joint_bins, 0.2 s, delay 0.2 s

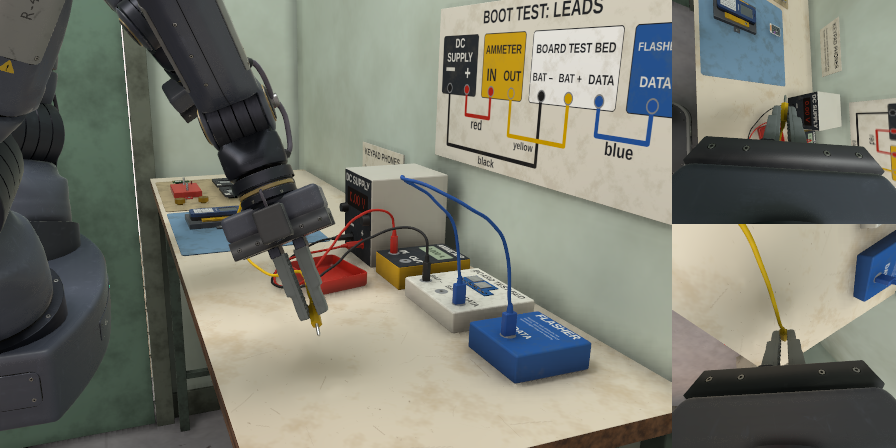R joints 6 26 21 129 -77 56 5, 392 -240 81, 25 -38 -89, 88 -29 38, 9. L joints -44 18 6 121 -64 78 -7, 385 119 240, 54 49 -69, 82 -11 56, 9. Torso joints 501. Base. Camera 215 -837 341, 31 91 -26, 95 -33 0

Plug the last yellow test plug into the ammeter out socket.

132 130 135 125 120 117 153 0 132 131 126 113 126 114 139 1 128 128 128 128
